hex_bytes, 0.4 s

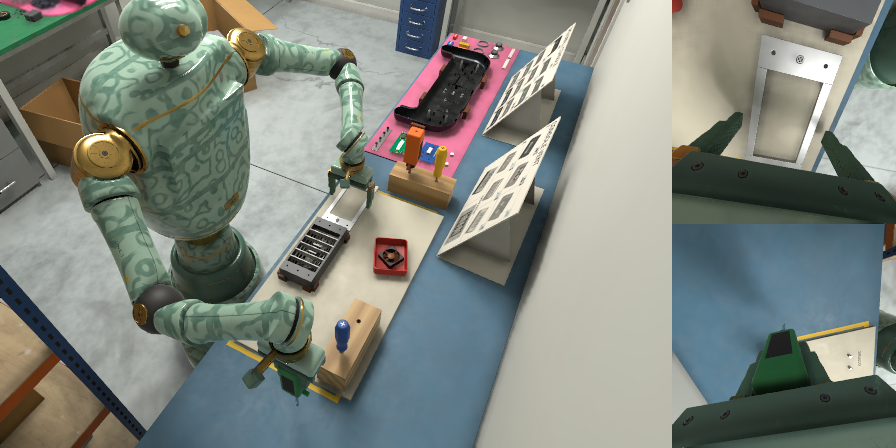R -73 866 378, -1 100 0, -88 -1 47, 42. L 50 1017 998, 0 100 0, -89 0 46, 110. Base. Camera 1057, 0 75 66, 100 -1 0

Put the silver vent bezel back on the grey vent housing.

800800800800800800B698048098AE800800800002800800800
